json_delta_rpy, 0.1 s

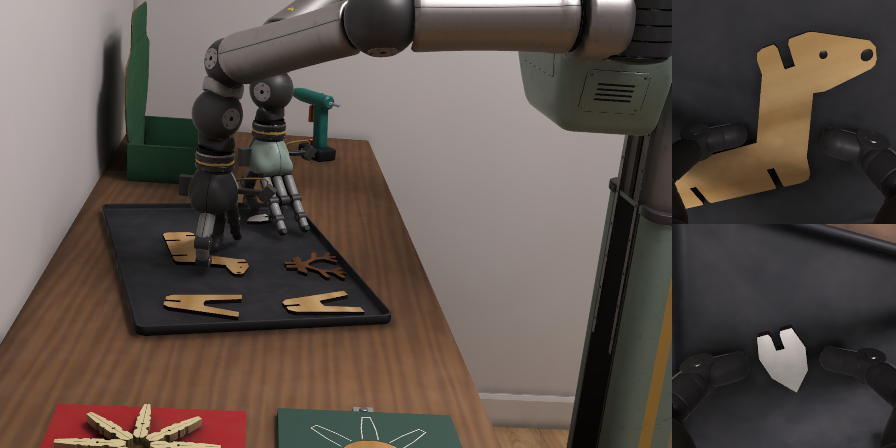R 553 -145 12, 0 -1 -100, -51 86 0, 46, tips 0 -32 129, 23 101 130, 0 31 131, -23 101 130. L 638 88 12, 0 0 -100, 17 99 0, 48, tips 0 34 129, 23 -101 131, 0 -32 130, -23 -101 131. Base. Camera 589 1562 554, -9 -95 -30, -99 7 8

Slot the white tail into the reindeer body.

{"right": {"position": {"x": -0.7, "y": -0.4, "z": -2.3}, "grip": 0.37}, "left": {"position": {"x": 0.0, "y": 0.4, "z": -1.6}}}
